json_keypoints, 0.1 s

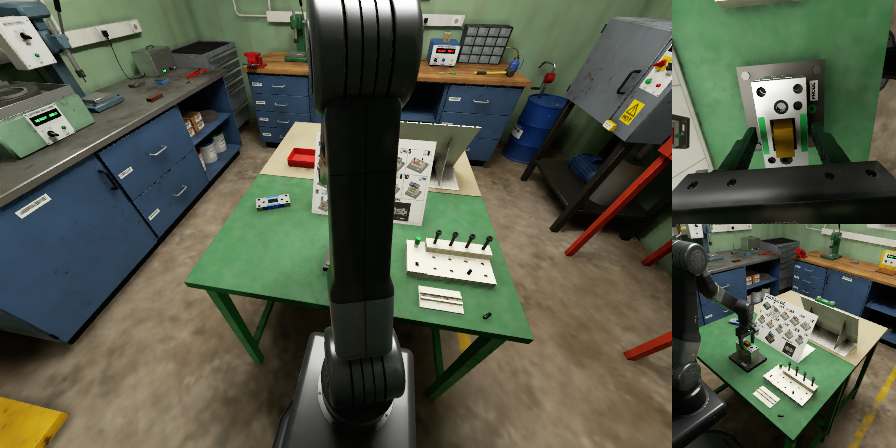R 447 58 975, 0 0 -100, -100 -1 0, 68. Base. Camera -88 16 1538, 70 13 -70, 18 -98 0
{"arm": {"points": [446.8, 58.2, 1094.6, 490.5, 58.3, 974.6, 402.7, 57.1, 974.7]}, "base": [0.0, 0.0, 0.000]}

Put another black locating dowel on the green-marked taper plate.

{"arm": {"points": [445.2, 38.2, 1122.1, 489.1, 38.2, 1002.1, 401.2, 37.1, 1002.1]}}
